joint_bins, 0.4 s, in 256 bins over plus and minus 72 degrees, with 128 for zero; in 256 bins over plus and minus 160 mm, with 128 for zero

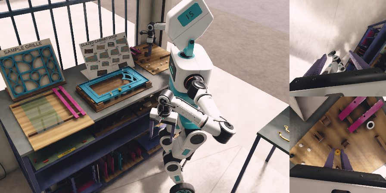R joints 75 114 -87 86 97 -80 -13, 196 -692 54, 0 0 -100, -26 -96 0, 23. L joints 103 101 -80 131 103 -109 -79, 260 419 169, 0 0 -100, 94 -35 0, 95. Torso joints 368. Base. Camera 465 1295 1123, -10 -78 -61, -100 9 4

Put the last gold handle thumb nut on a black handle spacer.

132 131 145 147 126 110 82 0 128 128 128 128 128 128 128 189 128 128 128 128
